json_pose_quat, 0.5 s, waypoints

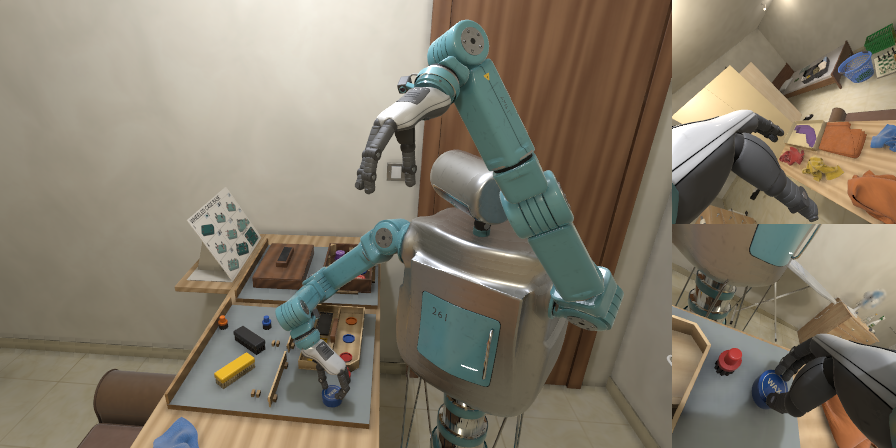R 344 -214 57, 0 0 -100, -11 99 0, 28, tips 15 26 124, 24 69 125, 7 69 125. L 448 8 675, 19 0 -98, -98 0 -19, 96, tips 15 12 123, 21 -106 124, 4 -106 125. Base. Camera 919 335 847, -68 -62 -39, -67 74 -1
{"right": {"position": [0.344, -0.214, 0.057], "rotation": [0.002, 0.056, -0.998, 0.000], "gripper": 0.028, "thumb": [0.015, 0.026, 0.124], "index": [0.024, 0.069, 0.125], "middle": [0.007, 0.069, 0.125]}, "left": {"position": [0.448, 0.008, 0.675], "rotation": [0.068, -0.704, 0.703, -0.070], "gripper": 0.096, "thumb": [0.015, 0.012, 0.123], "index": [0.021, -0.106, 0.124], "middle": [0.004, -0.106, 0.125]}, "base": [0.000, 0.000, 0.000]}

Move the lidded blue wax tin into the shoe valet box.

{"right": {"position": [0.344, -0.214, 0.060], "rotation": [0.001, 0.057, -0.998, -0.002], "gripper": 0.063, "thumb": [0.015, 0.008, 0.125], "index": [0.024, 0.086, 0.126], "middle": [0.007, 0.086, 0.125]}, "left": {"position": [0.447, 0.007, 0.676], "rotation": [0.068, -0.704, 0.704, -0.070]}}
